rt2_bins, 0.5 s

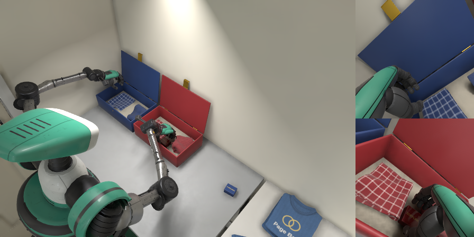R 580 62 42, 0 0 -100, 100 0 0, 51, tips 15 14 125, 21 79 126, 4 79 125, -12 79 121, -28 81 110. L 630 488 145, 25 0 -97, -97 2 -25, 23, tips 15 -28 124, 21 -65 125, 4 -66 126, -13 -66 121, -27 -68 110. Base. Camera -59 -652 1205, 50 47 -73, 68 -73 -1

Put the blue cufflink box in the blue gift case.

0 129 128 166 128 128 128 121 128 128 128 128 128 128 128 128 128 128 128 128 128 128 128 128 128 128 128 128 128 194 128 128 128 128 128 128 128 128 128 128 128 128 128 128 128 128 128 128
